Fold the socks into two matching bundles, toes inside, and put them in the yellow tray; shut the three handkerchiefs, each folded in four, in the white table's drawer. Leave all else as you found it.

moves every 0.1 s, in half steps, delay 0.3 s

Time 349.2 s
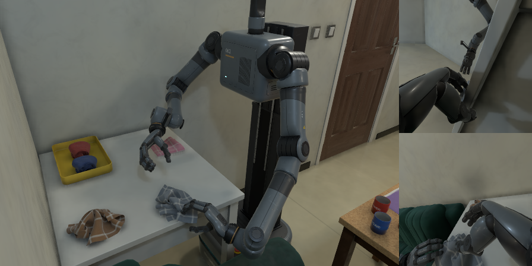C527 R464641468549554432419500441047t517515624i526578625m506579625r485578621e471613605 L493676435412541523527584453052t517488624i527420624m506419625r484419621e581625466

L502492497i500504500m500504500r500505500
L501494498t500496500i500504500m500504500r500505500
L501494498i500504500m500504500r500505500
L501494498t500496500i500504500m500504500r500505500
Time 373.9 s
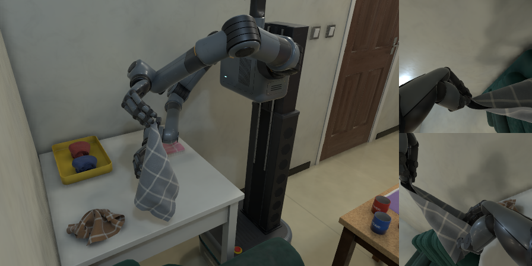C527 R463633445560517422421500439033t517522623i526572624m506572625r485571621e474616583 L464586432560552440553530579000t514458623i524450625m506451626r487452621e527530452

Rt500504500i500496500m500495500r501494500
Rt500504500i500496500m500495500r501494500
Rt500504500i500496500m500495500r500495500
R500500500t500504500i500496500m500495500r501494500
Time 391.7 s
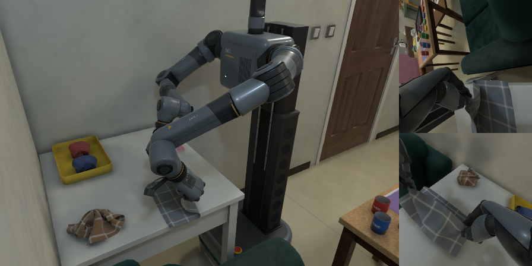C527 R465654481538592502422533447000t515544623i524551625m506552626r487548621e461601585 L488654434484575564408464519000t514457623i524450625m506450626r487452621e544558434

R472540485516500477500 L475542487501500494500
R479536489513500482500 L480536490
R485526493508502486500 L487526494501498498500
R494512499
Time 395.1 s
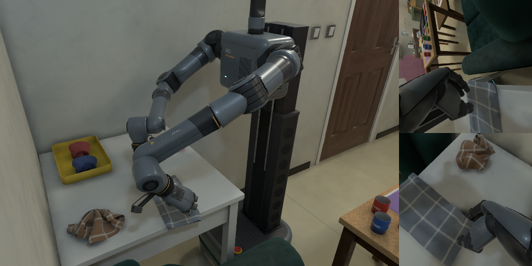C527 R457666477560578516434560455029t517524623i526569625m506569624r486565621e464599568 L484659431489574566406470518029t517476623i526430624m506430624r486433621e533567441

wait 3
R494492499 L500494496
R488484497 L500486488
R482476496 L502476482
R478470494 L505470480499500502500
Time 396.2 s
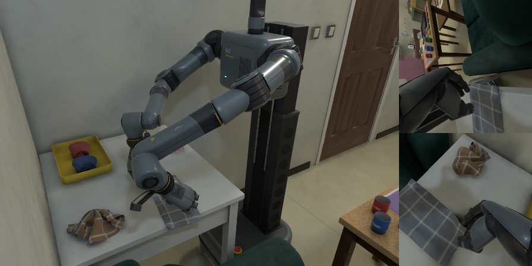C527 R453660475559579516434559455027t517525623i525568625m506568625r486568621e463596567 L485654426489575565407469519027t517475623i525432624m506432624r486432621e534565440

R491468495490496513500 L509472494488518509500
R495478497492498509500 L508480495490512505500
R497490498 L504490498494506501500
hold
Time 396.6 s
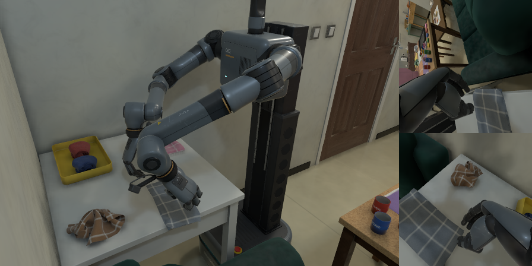C527 R449651473548587511428546448027t517525623i525568625m506568625r486568621e459593572 L487646423493581558414465538027t517475623i525432624m506432624r486432621e543553435

L500500500
hold
Rt499497500i500503500m500503500r500503500 L502498501500502500500t500503500i500497500m500497500r500497500
R496498502501500503500t499492500i501508500m500507500r499508500 L503498499498508503500t500509500i501491500m500491500r499491500
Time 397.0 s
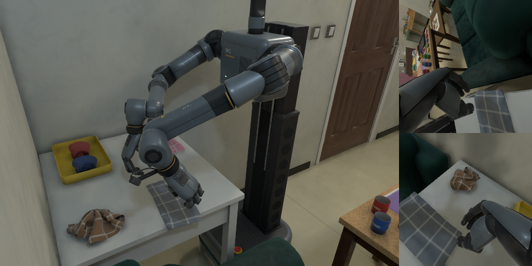C527 R448650473546588509427544447027t517525623i525568625m506568625r486568621e459593572 L487645423494583556416466541027t517475623i525432624m506432624r486432621e544551435

R491496504500500504500m500507500 L501498498495516504500t500512500i501488500m500488500r499488500
R485496505497500505500t500495500 L501496498492524505500t500510500r499490500
R482496506496500507500 L501494498489530507500
R481496507497500508500 L504494498486534508500
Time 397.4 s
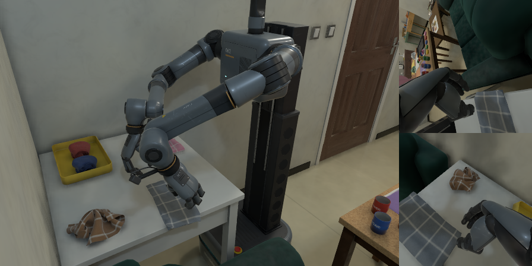C527 R447650473545589509427542447038t516520623i526574625m506574625r485574621e459593573 L488645423496583555419465547041t517482623i526424625m506424625r485424621e545550434

R481496507497500508500 L504496498486534508500e514480497
R481496507496500507500 L504496498488534509500
R480496506496500507500 L504496498489534507500
R480496506496502507500 L504496498489534507500
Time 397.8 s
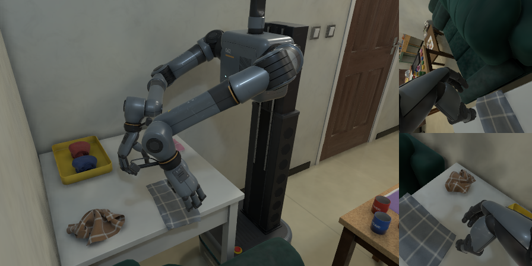C527 R443649475540591507425537446042t517518623i526576625m506576625r485576621e458593575 L489644422504588547435466569051t517487623i527420625m506419625r484419621e548546433

R482496506498502508500 L503498499488534509500
R482496506498500508500 L506498499488532509500
R482496506496500507500 L506496499488534509500e521486496
R481498507496500507500 L506498499486534508500
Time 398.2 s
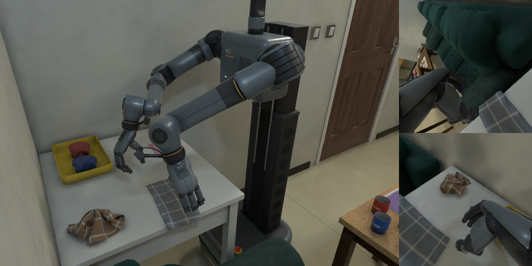C527 R439648476535594504422532446042t517518623i526576625m506576625r485576621e457593578 L490643421510592537458470586051t517487623i527420625m506419625r484419621e553543432

R481498507497500508500 L504498500487534506500
R481500507497500508500 L504498500489534507500
R482500506496502507500 L506498499488532509500
R482500506496502507500 L507500500488532509500
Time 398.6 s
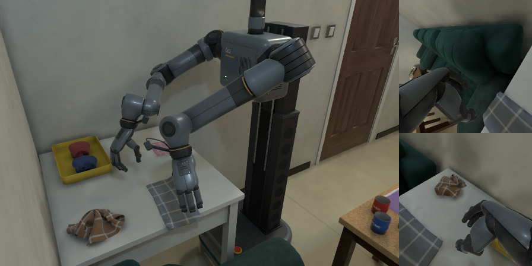C527 R434648477530595502421526445042t517518623i526576625m506576625r485576621e456592580 L491643420513596525484477596051t517487623i527420625m506419625r484419621e558541431

R482498506498500508500 L506500501490534508500
R481500507498500508500 L506500501493536507500e533498497
R480500506497500505500 L507500500495536509500
R480500506497500505500 L509500501494534510500
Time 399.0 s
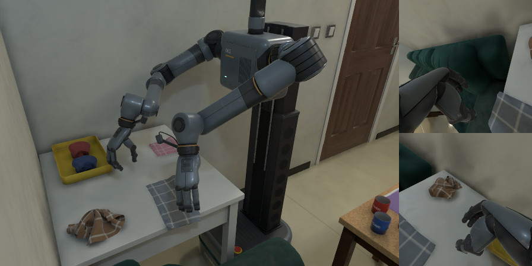C527 R431648478525597499419521445042t517518623i526576625m506576625r485576621e456593582 L492643420512598515507484598051t517487623i527420624m506419625r484419621e563540430

R479500508499500506500 L509502501495534509500
R479502508499500506500 L509502501495536509500e549514497
R477502507497502505500 L511502502495536509500
R479502508497502505500 L512502500495536509500
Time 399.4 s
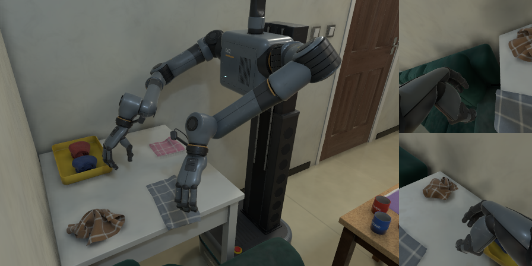C527 R425648480520598498418515444042t517518623i526576625m506576625r485576621e456593584 L493643420508599507538491592051t517487623i527420624m506419625r484419621e574541429

R479500508499500506500 L509504501495536509500
R479502508499500506500 L509504501495534509500
R479502508499500506500 L509504501495534509500
R481502507499500506500 L509504501495536509500
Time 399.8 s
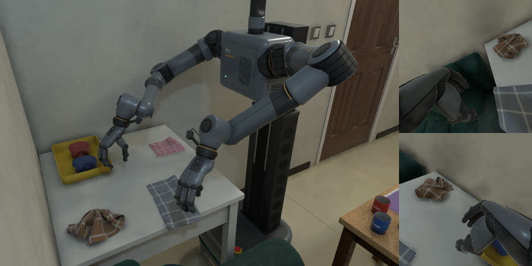C527 R420648481516599496418511444042t517518623i526576625m506576625r485576621e455593586 L495643420503600501562498578051t517487623i527420624m506419625r484419621e584543430

R484502507496502507500 L507502500496536510500
R487502506496502507500 L507502500496536510500
R488500504499500506500 L506504501494534510500
R492500502499500506500 L504504500494534510500
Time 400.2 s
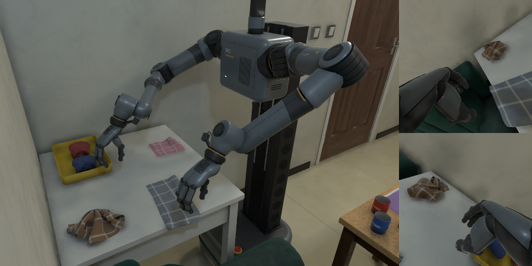C527 R416649483511599494417506445042t517518623i526576625m506576625r485576621e455593587 L497644420496600497581505558051t517487623i527420624m506419625r484419621e591544431

R494500501497500505500e496496507 L504504500495534509500
R496500502498500503500 L503504499496528507500
L502504501496520507500
L499502502496516510500
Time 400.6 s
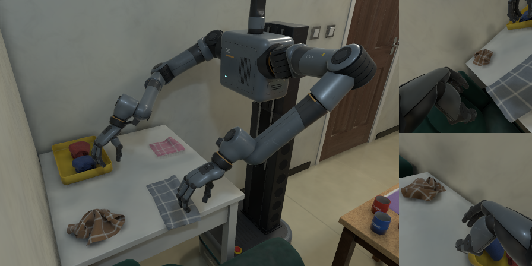C527 R414649483507599493417501445042t517518623i526576625m506576625r485576621e455593589 L497645420488599495593513534051t517487623i527420624m506419625r484419621e596546432

L499502502497516508500
L502504501497514505500
L502504501494510506500
L499504502496510507500
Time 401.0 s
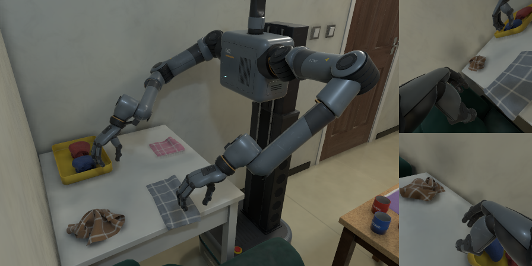C527 R413649484506600492417501445042t517518623i526576625m506576625r485576621e455593589 L498646421482598494596519520051t517487623i527420624m506419625r484419621e600551432

L499502502497510505500
L504502498497508505500
L501500498496508507500
L500506500492514509500
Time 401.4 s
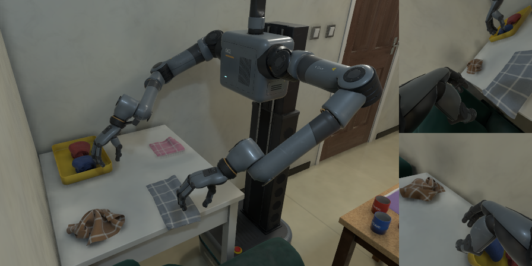C527 R414649484506600492417501445042t517518623i526576625m506576625r485576621e455593589 L498647421478597493596523513051t517487623i527420624m506419625r484419621e605558433

L500510500489522514500
L507516497488528516500
L508518495487530518500
L504520498487528518500
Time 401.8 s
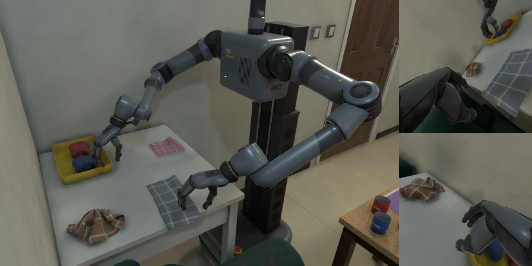C527 R413649484506600492417501445042t517518623i526576625m506576625r485576621e455593589 L497648421469595491595531499051t517487623i527420624m506419625r484419621e614577440

L502522501485528517500
L500522500485530517500
L500522500487530518500
L503524499492526521500
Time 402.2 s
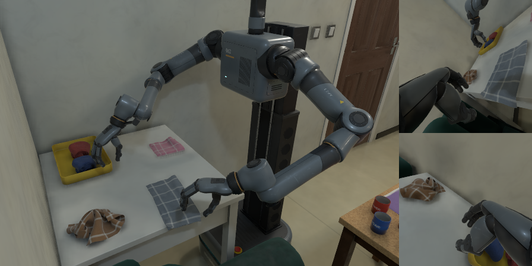C527 R414649484506600492417501445042t517518623i526576625m506576625r485576621e455593589 L498651420456589490589541478051t517487623i527420625m506419625r484419621e617595449

L503526499499522525500
L502528501504518528500
L501532506507518530500
L500536507509516531500
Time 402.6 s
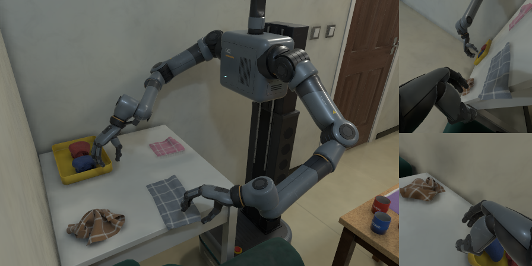C527 R414649484506600492417501445042t517518623i526576625m506576625r485576621e455593589 L498656420441581494574551457051t517487623i527420625m506419625r484419621e612608456

L497540508510516530500
L498544511510516530500
L497544512509516531500
L497538512509514527500
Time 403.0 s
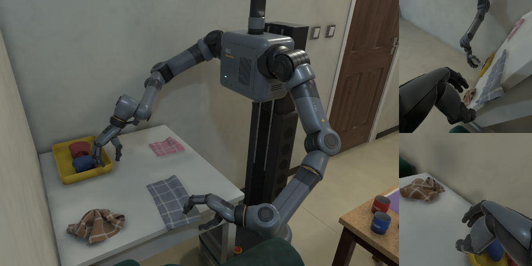C527 R414649484506600492417501445042t517518623i526576625m506576625r485576621e455593589 L498664422422562509551572452051t517487623i527420624m506419625r484419621e599619461

L496530510507512519500
L497518505503508511500
R502500501 L499506502
R502500501499500502500
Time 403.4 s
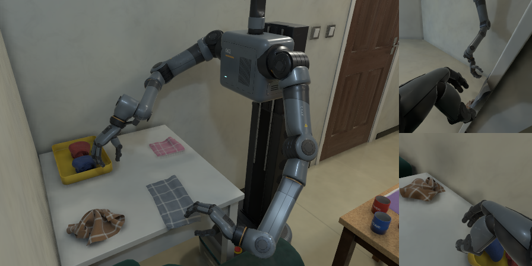C527 R414649484506600492417501445042t517518623i526576625m506576625r485576621e455593589 L497671425413544520531583453051t517487623i527420624m506419625r484419621e584622461

hold
hold
L498502499
L492504502
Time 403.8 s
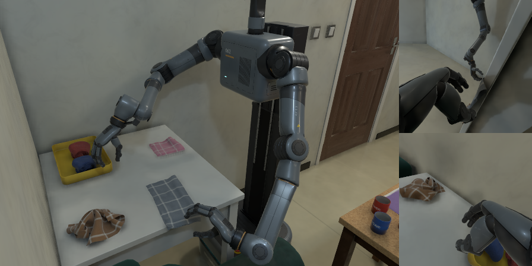C527 R414649484505600492417500445042t517518623i526576625m506576625r485576621e455593589 L497672425412541523527584453051t517487623i527420625m506419625r484419621e576621460

L486508508
L477510511501500498500
L469510516
L467506519
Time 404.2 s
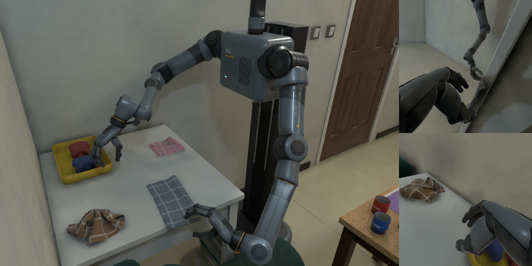C527 R414649484505600492417500445042t517518623i526576625m506576625r485576621e455593589 L496673426412541523527584453051t517487623i527420624m506419625r484419621e575621460

L469502521
L475500518
L484500514
L492500509
